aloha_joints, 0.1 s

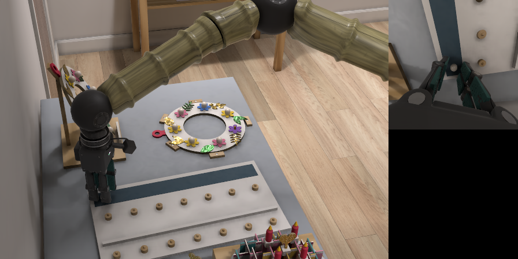R joints 108 19 60 69 115 75 -133, 923 -72 40, 0 -1 -100, 8 100 -1, 30. Torso joints 501. Camera 617 842 961, 8 -78 -62, -99 -11 1
[1.877, 0.327, 1.047, 1.201, 1.999, 1.311, -2.326, 0.27, 0.501]

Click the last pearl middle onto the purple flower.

[1.870, 0.326, 1.045, 1.202, 1.994, 1.303, -2.323, 0.27, 0.501]
